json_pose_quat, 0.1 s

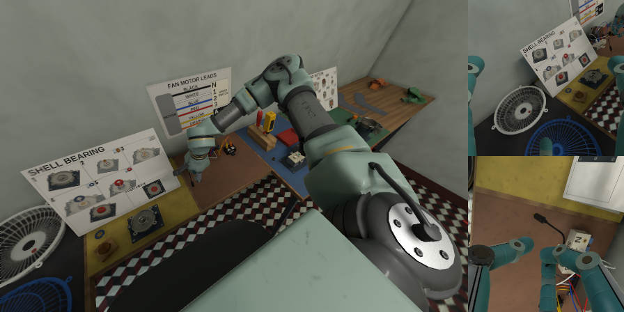R 512 -120 140, 29 14 -95, 94 -25 25, 10, tips 0 -24 147, 1 0 142, -10 10 147. L 284 510 375, 80 -54 -25, -50 -84 21, 142, tips 0 82 147, 71 -41 147, -71 -41 147. Base. Head -33 48. Camera 92 -42 675, 56 -37 -74, -54 -84 0
{"right": {"position": [0.512, -0.120, 0.140], "rotation": [0.036, 0.773, 0.613, 0.158], "gripper": 0.010, "thumb": [0.000, -0.024, 0.147], "index": [0.001, 0.000, 0.142], "middle": [-0.010, 0.010, 0.147]}, "left": {"position": [0.284, 0.510, 0.375], "rotation": [0.241, 0.777, -0.150, 0.562], "gripper": 0.142, "thumb": [0.000, 0.082, 0.147], "index": [0.071, -0.041, 0.147], "middle": [-0.071, -0.041, 0.147]}, "base": [0.000, 0.000, 0.000], "head": [-0.572, 0.829]}

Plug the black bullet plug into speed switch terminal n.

{"right": {"position": [0.493, -0.125, 0.134], "rotation": [0.034, 0.773, 0.614, 0.156], "gripper": 0.000, "thumb": [0.000, -0.025, 0.147], "index": [0.001, 0.001, 0.142], "middle": [-0.001, 0.001, 0.142]}, "left": {"position": [0.283, 0.510, 0.375], "rotation": [0.240, 0.777, -0.150, 0.562]}, "head": [-0.570, 0.829]}
